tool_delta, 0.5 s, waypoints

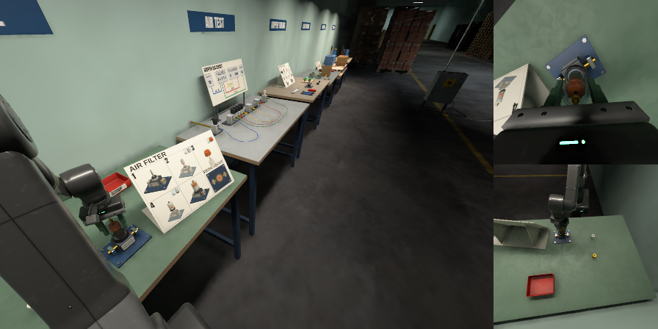R -463 570 411, 0 100 0, -85 0 -52, 47. Base. Camera 677, 0 58 81, 100 0 0

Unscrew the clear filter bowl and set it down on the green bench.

R499501500500500376490 B500500500
